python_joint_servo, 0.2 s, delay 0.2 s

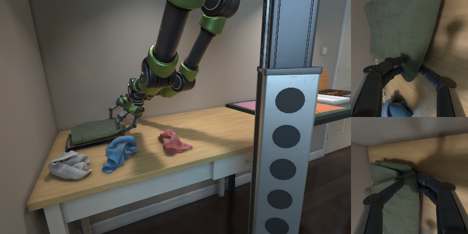R joints 25 28 55 77 -66 77, 727 -346 878, 52 28 -81, -50 -66 -56, 25, tips 0 -22 146, 12 21 147, -12 20 147. L joints -49 41 44 -3 -79 94, 573 -189 877, 53 42 -74, -48 -57 -67, 26, tips 0 22 146, 12 -21 147, -12 -21 147. Torso joints 671. Base. Camera -1 648 1184, 30 -92 -26, -95 -30 -5
right.servo_j([0.443, 0.490, 0.960, 1.338, -1.151, 1.343])
right.gripper.move(0.025)
right.move_thumb(0.000, -0.022, 0.146)
right.move_index(0.012, 0.021, 0.147)
right.move_middle(-0.012, 0.020, 0.147)
left.servo_j([-0.849, 0.723, 0.765, -0.045, -1.384, 1.640])
left.gripper.move(0.026)
left.move_thumb(0.000, 0.022, 0.146)
left.move_index(0.012, -0.021, 0.147)
left.move_middle(-0.012, -0.021, 0.147)
torso.move(0.671)
base.move(0.000, 0.000, 0.000)

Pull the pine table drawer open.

right.servo_j([0.445, 0.488, 0.966, 1.336, -1.155, 1.346])
right.gripper.move(0.034)
right.move_thumb(0.000, -0.027, 0.146)
right.move_index(0.012, 0.025, 0.147)
right.move_middle(-0.012, 0.025, 0.147)
left.servo_j([-0.852, 0.723, 0.766, -0.045, -1.386, 1.642])
left.gripper.move(0.034)
left.move_thumb(0.000, 0.027, 0.145)
left.move_index(0.012, -0.025, 0.147)
left.move_middle(-0.012, -0.025, 0.147)
